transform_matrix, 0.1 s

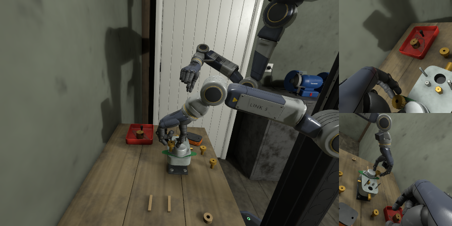R 396 -257 227, 16 27 -95, 48 82 31, 10, tips 15 29 125, 15 65 125, 6 43 74, -10 40 66, -21 39 59. L 488 36 115, -1 0 -100, -89 45 1, 28, tips 15 -25 124, 23 -69 126, 6 -69 125, -10 -40 65, -21 -39 60. Base. Camera 534 518 430, -6 -92 -39, -100 4 6
right matrix: -0.865 0.477 0.155 0.396 0.502 0.823 0.266 -0.257 -0.001 0.308 -0.951 0.227; gripper: 0.010; thumb: 0.015 0.029 0.125; index: 0.015 0.065 0.125; middle: 0.006 0.043 0.074; ring: -0.010 0.040 0.066; little: -0.021 0.039 0.059
left matrix: -0.450 -0.893 -0.006 0.488 -0.893 0.450 0.000 0.036 0.003 0.005 -1.000 0.115; gripper: 0.028; thumb: 0.015 -0.025 0.124; index: 0.023 -0.069 0.126; middle: 0.006 -0.069 0.125; ring: -0.010 -0.040 0.065; little: -0.021 -0.039 0.060
base: 0.000 0.000 0.000

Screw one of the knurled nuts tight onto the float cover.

right matrix: -0.865 0.478 0.156 0.395 0.502 0.823 0.266 -0.257 -0.001 0.308 -0.951 0.227; thumb: 0.015 0.028 0.125; middle: 0.006 0.044 0.074; little: -0.021 0.038 0.059
left matrix: -0.039 -0.999 -0.006 0.488 -0.999 0.039 -0.002 0.035 0.002 0.006 -1.000 0.114; thumb: 0.015 -0.026 0.124; index: 0.023 -0.068 0.126; ring: -0.010 -0.041 0.065
